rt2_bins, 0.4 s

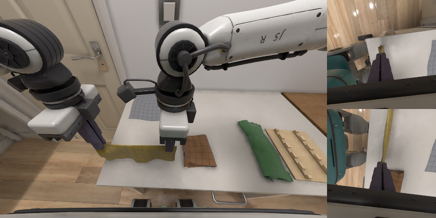R 283 -17 945, -11 1 -99, 99 -3 -11, 2. L 289 192 946, -11 0 -99, 99 -3 -11, 2. Base. Head 0 48. Camera 149 0 1259, 67 0 -74, 0 -100 0

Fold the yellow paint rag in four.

0 127 128 123 128 129 128 255 128 128 123 129 129 128 255 128 128 128 128 128
